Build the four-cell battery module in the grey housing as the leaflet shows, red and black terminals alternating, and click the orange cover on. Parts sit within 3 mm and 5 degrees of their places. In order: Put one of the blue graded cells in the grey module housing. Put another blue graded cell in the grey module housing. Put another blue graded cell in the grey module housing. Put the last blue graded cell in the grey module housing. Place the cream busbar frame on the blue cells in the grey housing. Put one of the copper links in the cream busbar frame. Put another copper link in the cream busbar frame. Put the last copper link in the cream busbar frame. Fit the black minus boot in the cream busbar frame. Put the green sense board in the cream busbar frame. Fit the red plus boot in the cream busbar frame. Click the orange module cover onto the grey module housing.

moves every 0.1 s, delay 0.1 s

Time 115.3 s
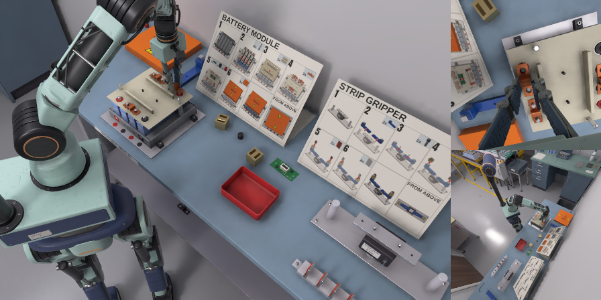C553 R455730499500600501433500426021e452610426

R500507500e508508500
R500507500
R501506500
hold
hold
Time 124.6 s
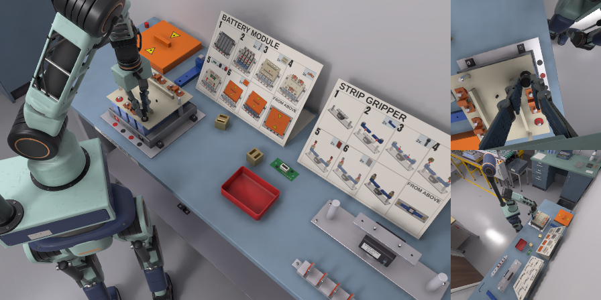C553 R432728466500600500432500426019e442596405

R500508499
R500507500
R500506500
R500505500
R500504500
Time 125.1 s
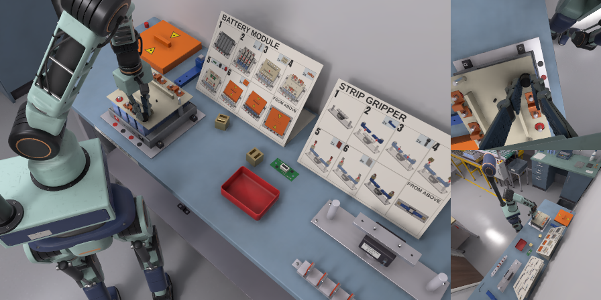C553 R432732466500600500432500426019e444598408

hold
hold
R500502500500500500514
R500502500500500500506
hold
hold
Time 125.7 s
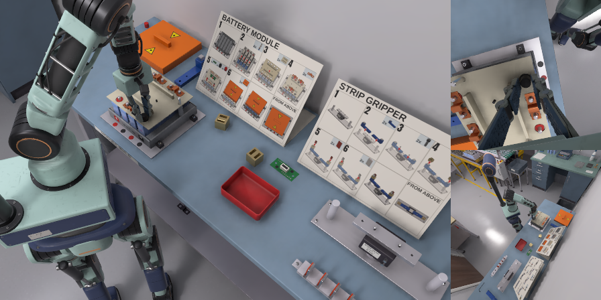C553 R432733466500600500432500426025e444598408

R500500500
hold
hold
R500492500
R502484500
R513480496
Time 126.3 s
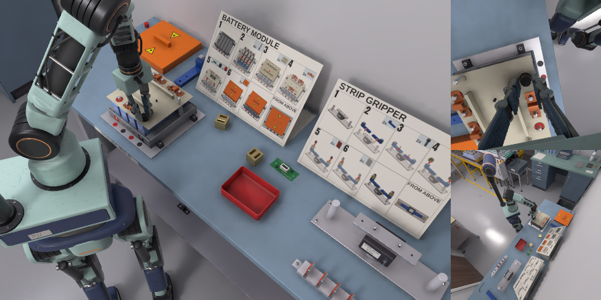C553 R432731466500600500433500426025e443597407

R525481493500500501504
R538486488e507504471
R548492486500501500500e512508472
R552498485500501500497
R551500485
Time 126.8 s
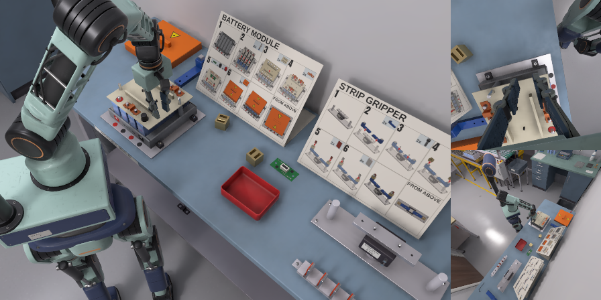C553 R450723461500600501432500427029e444597394

R552500484
R551500484499501499500
R551501485
R550501486
R552500485
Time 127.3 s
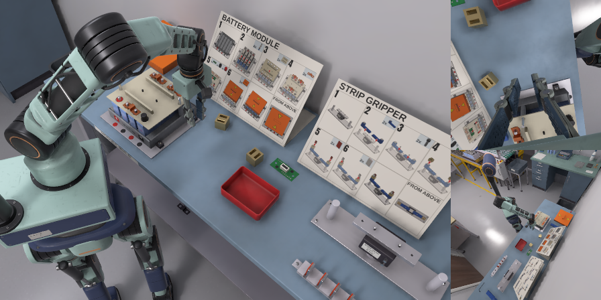C553 R479723453499600500431500427026e452605384

R551500484500501499505
R551500485e516520491
R550500486
R550500485
R551500485499501499500
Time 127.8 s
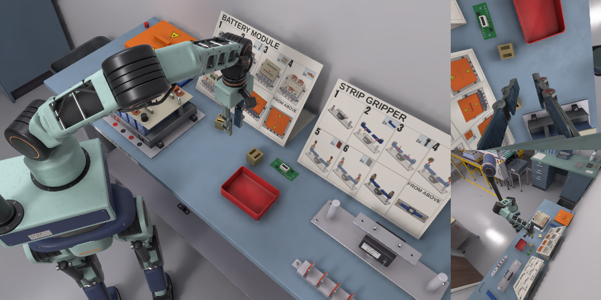C553 R507723445499600501431500428031e461615379

R552500485
R550501486
R550503486500501499503
R549508486
R541522489
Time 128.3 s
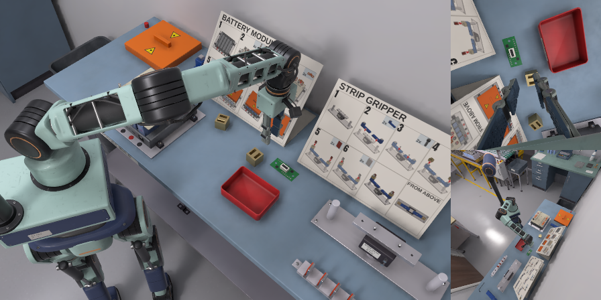C553 R535724437499600500430499429034e471628381

R530534492500500499496
R518539496
R507537499
R501528500
R500519501
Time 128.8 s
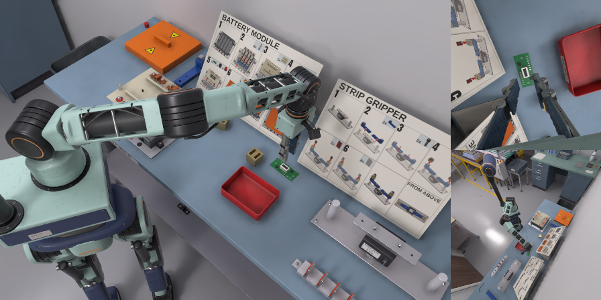C553 R546742434499600500430499429030e478644385

R500509501
hold
hold
hold
R500508500
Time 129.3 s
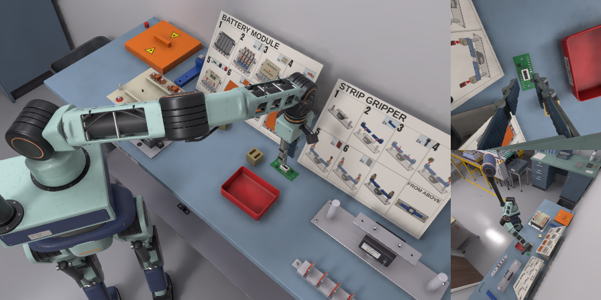C553 R546745434499600500430500429030e479647385

R500516501
R499522501
R499522502
R498520501
R500514501500501499500
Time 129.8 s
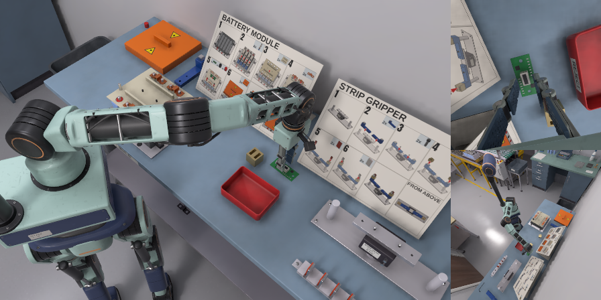C553 R546755434499600500430500429030e480651386

R500507500
hold
R500500500
R500500500500500500479
hold
hold
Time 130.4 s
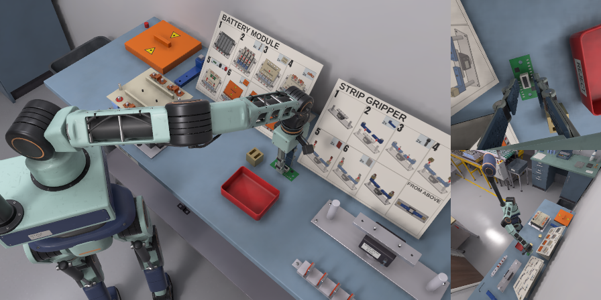C553 R546758434500600500429500430030e481653386

hold
hold
hold
R500498500
R500490500
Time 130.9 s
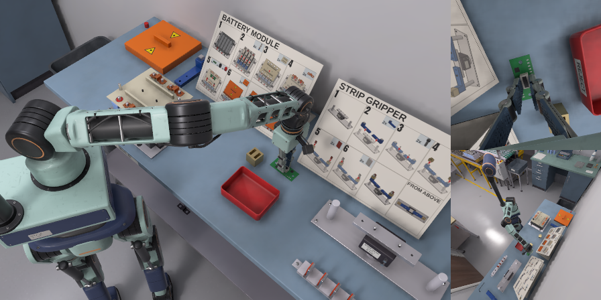C553 R546758434500600500429500430015e481653386

R500481500
R500472500
R500467500
R500472500
R500481500
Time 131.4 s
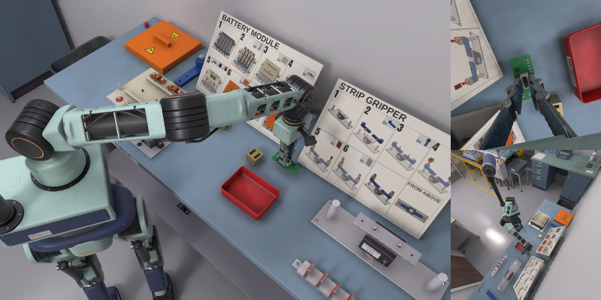C553 R546746434500600500429501430015e479646385

R500492500
hold
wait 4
R500500499
hold
hold
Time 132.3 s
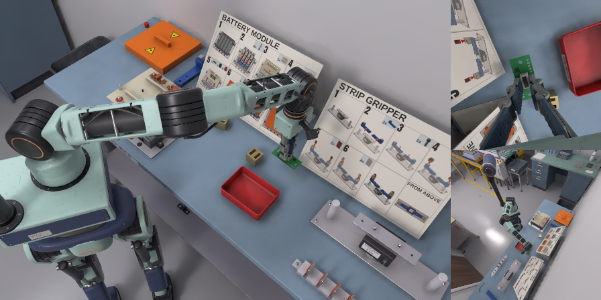C553 R545741434500600500429500430015e478644385

hold
R499492500
R498481500
R492470501
R484463503
R472466503
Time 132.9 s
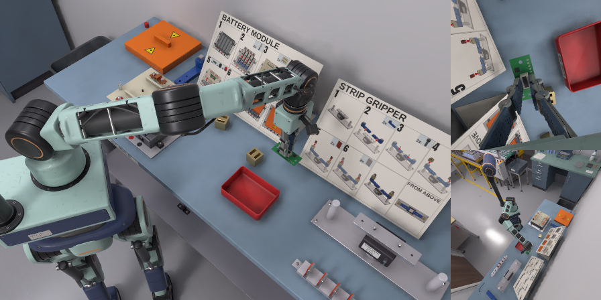C553 R544734434500600500429501430015e476639383

R462474504500499501500
R456485505
R453494506500499501500
R450499506
R450500505500499501500
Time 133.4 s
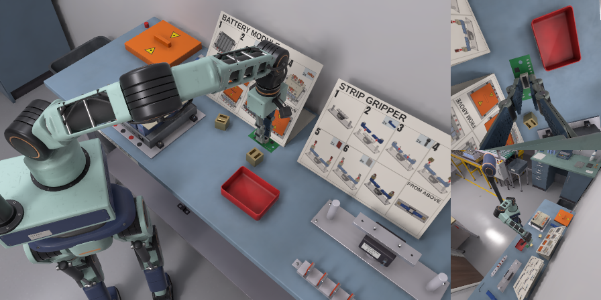C553 R524722437501600500430501429015e466622377

R451500505
R453500505500499501500
R459500505e486486497
R467500504
R476500503
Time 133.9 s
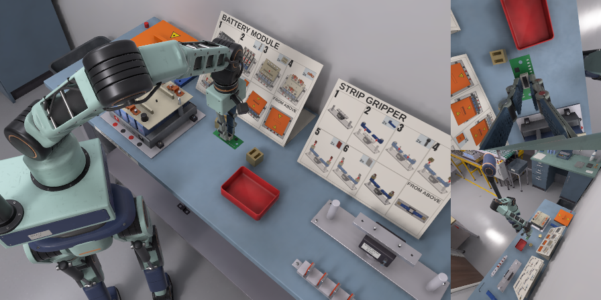C553 R498722439501600500431501428015e455610375

R484500502500499501500
R492500501
hold
hold
hold
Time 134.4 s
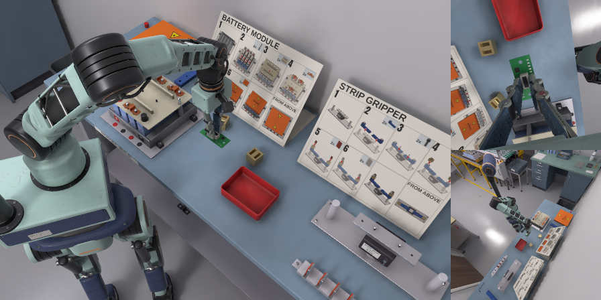C553 R490722440500600500432500427015e452607375

hold
B502501500
B509505500
B519511501
B529517501
B538522501
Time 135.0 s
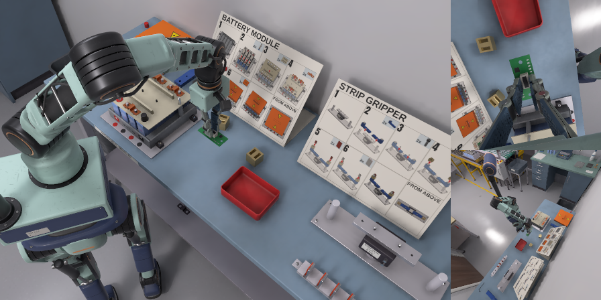C553 R487722443500600500432500427015e449607378

B545526501
B550529501
B555531501
B557532501
B557532502
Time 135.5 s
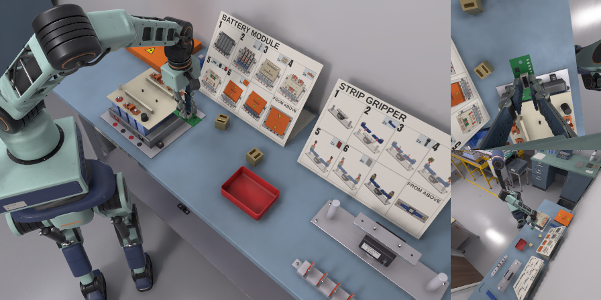C553 R465722463500600500432500427015e428607398

B554531502
B550529501
B545526501
B539522501
B530517501
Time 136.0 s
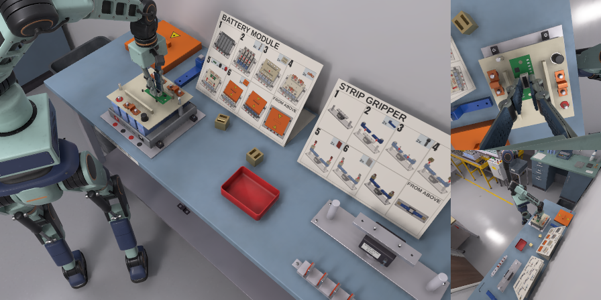C553 R440722486500600499432500426015e403607421

R501500499 B521512500
B510506500
hold
hold
hold
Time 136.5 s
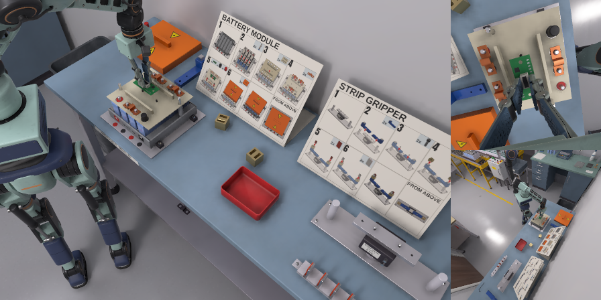C553 R432722494501600499433500426015e395607428

hold
hold
R501503499
R501507498
R501510498
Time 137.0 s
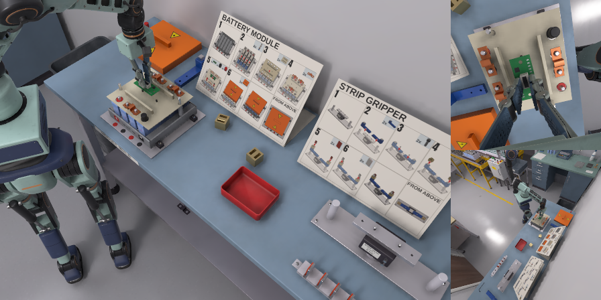C553 R432723494500600500433500426015e395607428

R501512498
R501511499
R501509500
R500508500
R500507500
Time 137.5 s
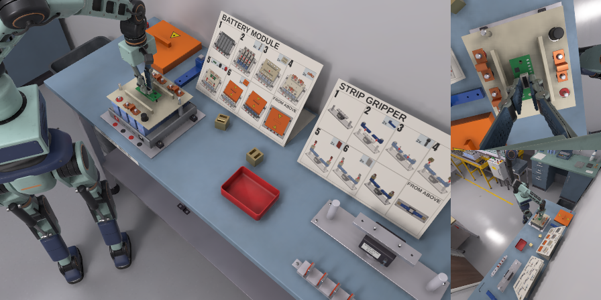C553 R433728493500600500433500426015e398610429

R500507500
R500507500
R499507500
R499508500
hold
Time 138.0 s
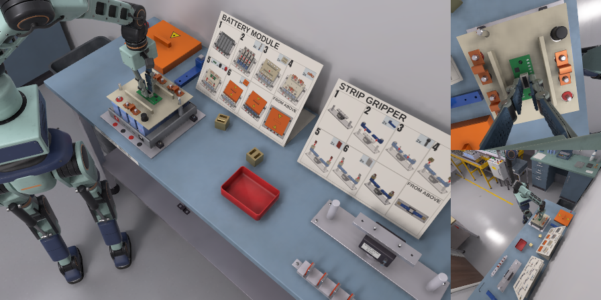C553 R433732493501600499433500426015e400611429

hold
R499501501500500500514
R499501501500500500506
hold
hold
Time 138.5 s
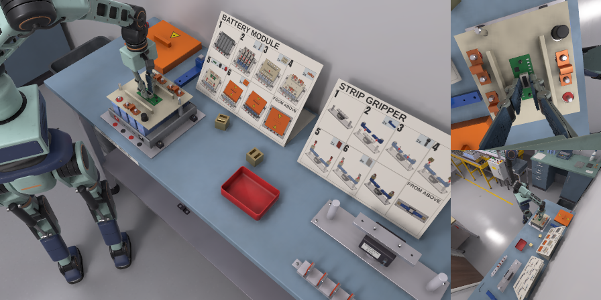C553 R433733493500600500433500426021e400612429

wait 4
R501500499
hold
hold
hold
R500492500
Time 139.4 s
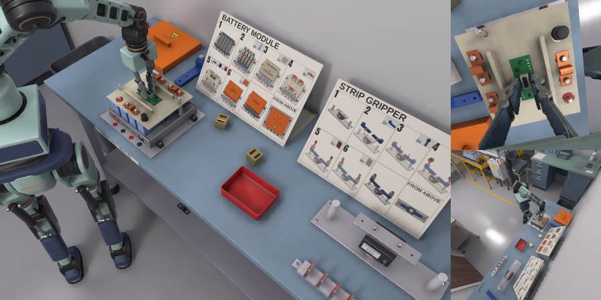C553 R433733493500600500433500426021e400612429

R500484502
R498479512501502501500
R496480525502503502505
R494486539502504502500
R492492549502505503500
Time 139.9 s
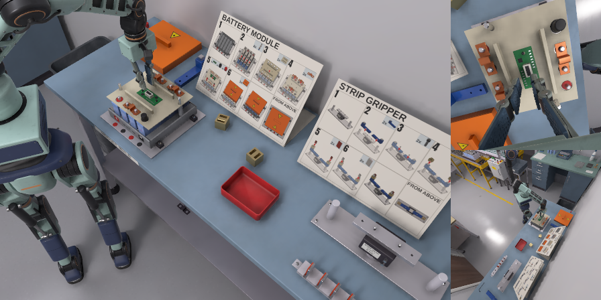C553 R432725498499600501431500428023e398609431

R491497554503506504500
R491500553504506503500
R491500552504506503500
R491500552504506503500e512514529
R492500553504506502500e511515530
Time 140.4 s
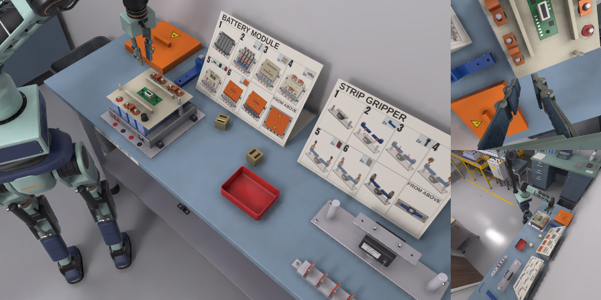C553 R427723526493600507424499436026e405614447

R492500553504506502500
R491500552505506502500
R491500553505506502505
R491500552504506502500
R491500553505506502503
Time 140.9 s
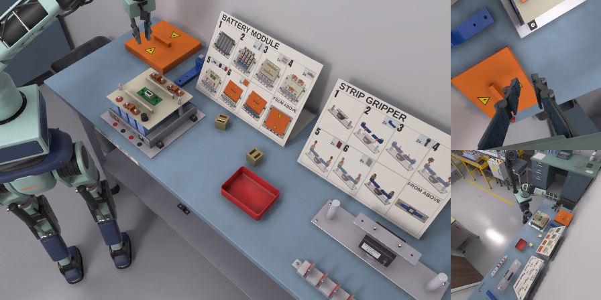C553 R422723555489598514417499445026e410622465

R492500552505506502500
R492500552505506502500
R491500553505506501500
R491500553505506501500
R492499552505506501500
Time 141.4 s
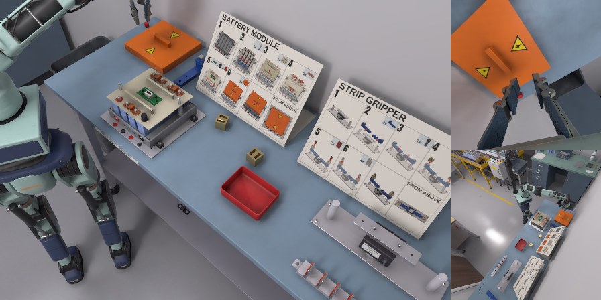C553 R417723584486596523411498454029e408632485

R492500553505507501503
R492503553505507501500
R492507552505506501500
R493520544505505501500
R495533534504504500500
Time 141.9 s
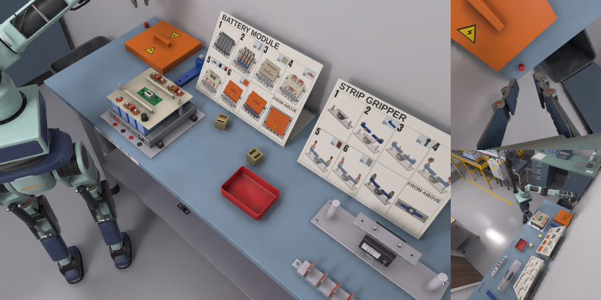C553 R412724612486594531406497465032e400645506

R498539520
R500537508502501499500
R502528501
R502518500
R501509500
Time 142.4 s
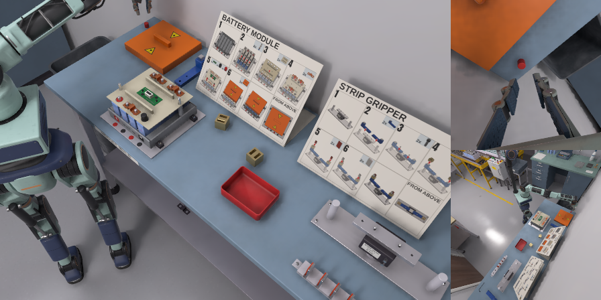C553 R411742622487593535405498469032e397659515

R500503500
hold
hold
R500508500
R500516500
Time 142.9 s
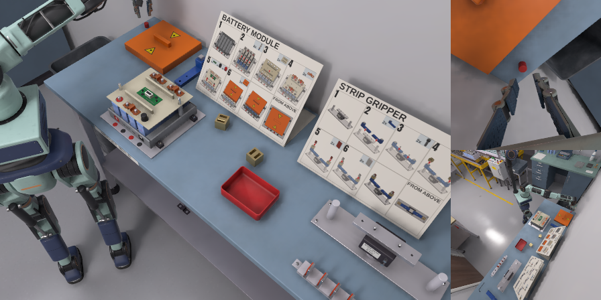C553 R411744622487593535405499469032e397660515

R500522501
R501522502
R501519501
R501513501
R500507500
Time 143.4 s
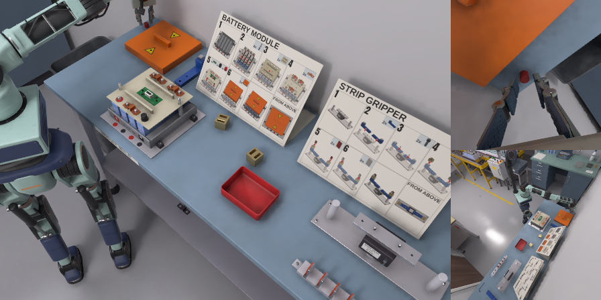C553 R411755622487593535405498469032e396667516

hold
hold
R501499500500500500479
hold
hold
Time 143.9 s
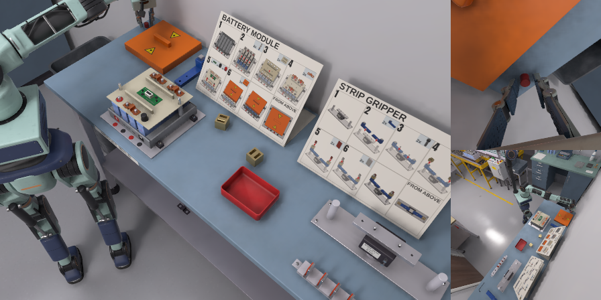C553 R411756622487593535405499469032e396668517

hold
hold
hold
R500499500500500500492
R500493500
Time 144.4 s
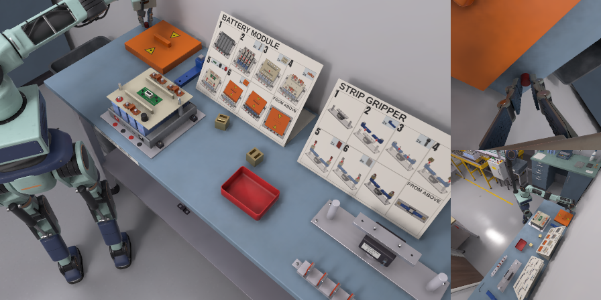C553 R411756622487593535405498469018e396668517

R500485500
R500478500
R500476500
R500480500
R499487500
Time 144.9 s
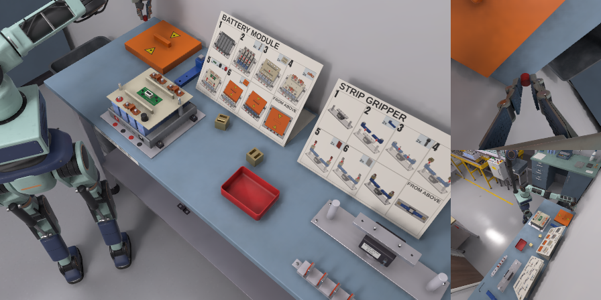C553 R411747622487593535405499469018e397662515

R500493500
hold
R500500500
hold
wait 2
R500490500
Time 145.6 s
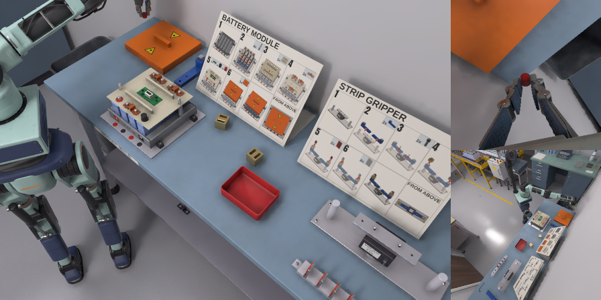C553 R411744622487593535405498469018e397660515

R500477499
R500463493500499500500e502473492
R500457486
R501460472500497501500
R499469459499495501500
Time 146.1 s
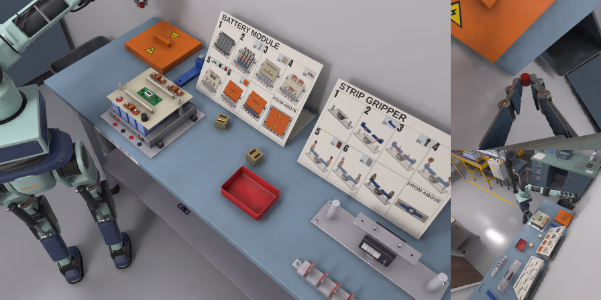C553 R411728618487593535405499467018e398649511

R499481450499494501500
R499492447499494501500
R499499445499493501500
R499500444499493501500
R499501444499494501500
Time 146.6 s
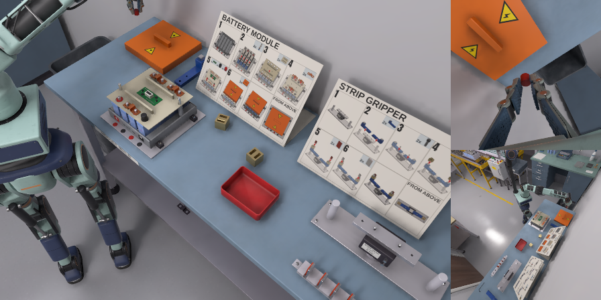C553 R411721590484593534410500457018e407631486

R499501445499493501500
R499500445499493502500
R499500445499493502500
R499500445500493501500
R498501445500494501500e499493453
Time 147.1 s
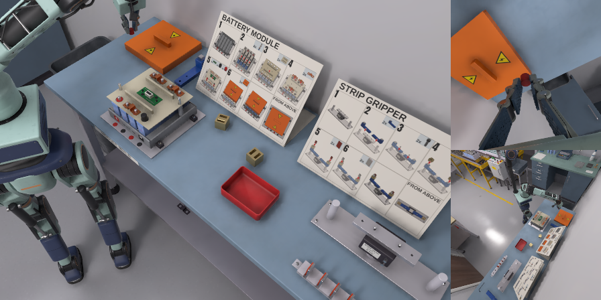C553 R410721560479593532415499447018e410622461

R499500445499494501500e497496454
R499500444499493501500e494497454
R499500445499493501500e492497455
R499500445499493501500e490498455
R499500445499493501500e488500456
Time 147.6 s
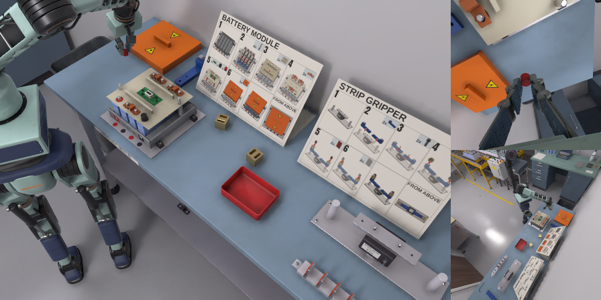C553 R410721530476593529422499438018e407618435

R499501445500494501500e484501456
R499501445500494501500e482501457
R499500447499494501500e481503460
R499500452499494500500e481503465
R500500459499495500500
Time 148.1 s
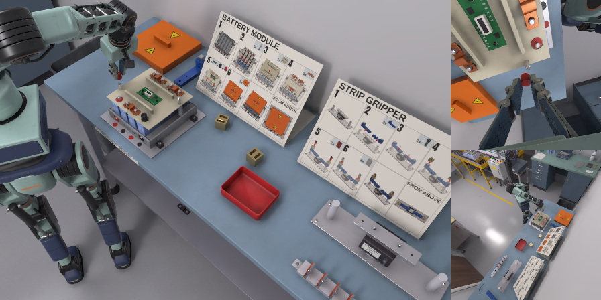C553 R410721500473593526429499430018e397618411

R500500470499496501500
R500500480500497501500
R500500491
hold
R500501500499500500500
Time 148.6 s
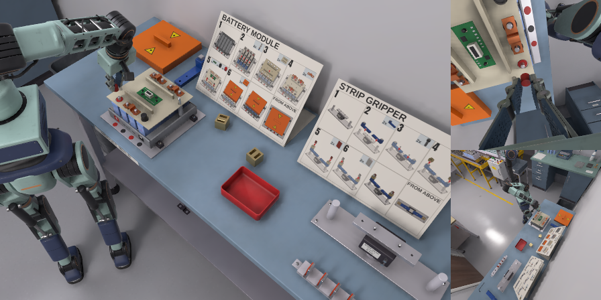C553 R409721488471592525433499426018e391619401

hold
hold
R501504500
R501508500
R501511500
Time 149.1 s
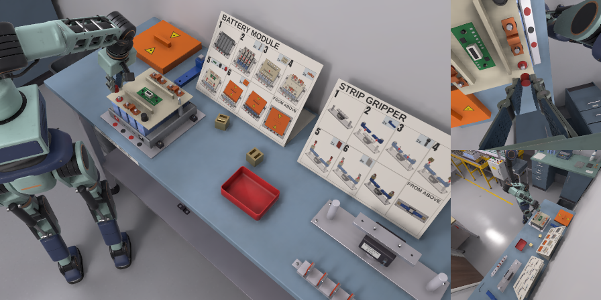C553 R410722488471593524433498426018e391619401

R500512499500500499500
R500511499
R500509500
R500508500
R500507500
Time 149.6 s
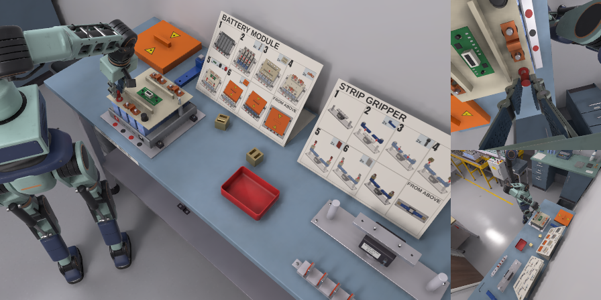C553 R410728488472593524433499426018e393621402

R500507500
R499509500
R499508500
R499506500e504507498
Re503506498
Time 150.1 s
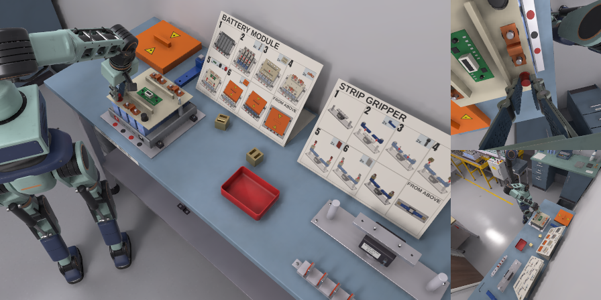C553 R410731488472593525433500426018e395622403

hold
hold
R499504500500499500515
R499504500500499500507
hold
hold
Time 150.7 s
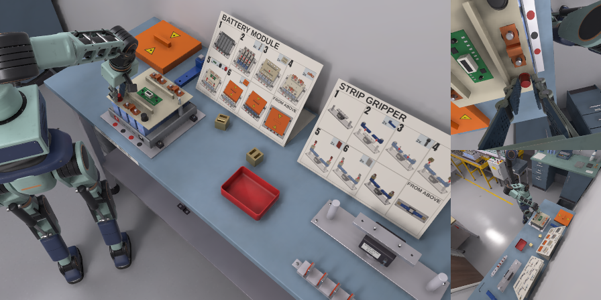C553 R410732488472593525433500426025e395624402

hold
hold
R500492500
R501485502
R503481511499500499500
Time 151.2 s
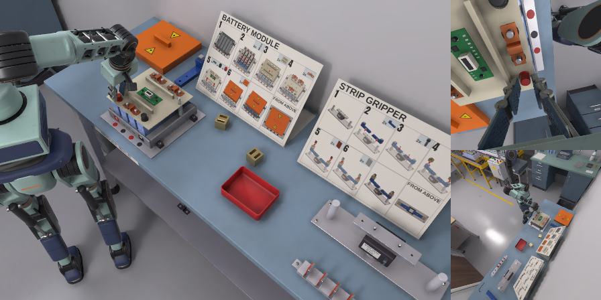C553 R410730488472593525433500426025e395623402

R506482523498500498505
R509487537497500497500
R511493546496500497500
R512497551496500496500e523498548
R512499551497500495500
